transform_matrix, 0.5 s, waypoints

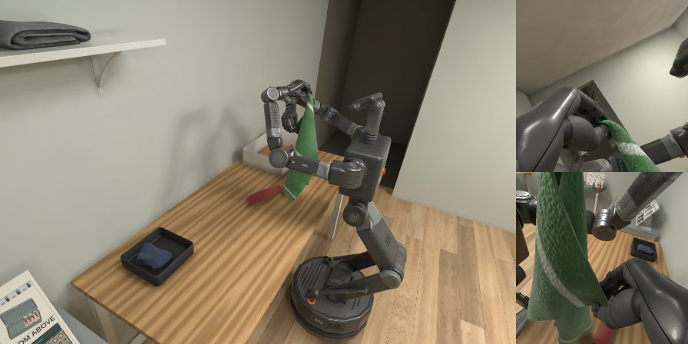R 406 -55 419, -43 8 -90, 4 100 7, 6, tips 15 36 123, 21 57 125, 4 58 125, -13 59 122, -27 61 109. L 346 -22 632, -45 -72 -53, 28 45 -85, 0, tips 15 -47 121, 22 -56 126, 5 -54 125, -13 -49 122, -27 -51 110. Base. Camera -145 1441 1052, 40 -77 -50, -87 -48 5
right matrix: -0.900 0.038 -0.435 0.406 0.003 0.997 0.081 -0.055 0.436 0.071 -0.897 0.419; gripper: 0.006; thumb: 0.015 0.036 0.123; index: 0.021 0.057 0.125; middle: 0.004 0.058 0.125; ring: -0.013 0.059 0.122; little: -0.027 0.061 0.109
left matrix: -0.847 0.280 -0.452 0.346 0.532 0.452 -0.716 -0.022 0.003 -0.847 -0.532 0.632; gripper: 0.000; thumb: 0.015 -0.047 0.121; index: 0.022 -0.056 0.126; middle: 0.005 -0.054 0.125; ring: -0.013 -0.049 0.122; little: -0.027 -0.051 0.110
base: 0.000 0.000 0.000

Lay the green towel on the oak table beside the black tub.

right matrix: -0.900 0.038 -0.435 0.406 0.003 0.997 0.080 -0.055 0.437 0.071 -0.897 0.419; gripper: 0.000; thumb: 0.015 0.041 0.124; index: 0.021 0.049 0.125; middle: 0.004 0.049 0.125; ring: -0.013 0.049 0.122; little: -0.027 0.050 0.110
left matrix: -0.847 0.281 -0.452 0.346 0.532 0.452 -0.716 -0.021 0.004 -0.846 -0.532 0.632; thumb: 0.020 -0.079 0.101; index: 0.020 -0.031 0.113; middle: 0.005 -0.042 0.119; little: -0.027 -0.052 0.110
base: 0.000 0.000 -0.001
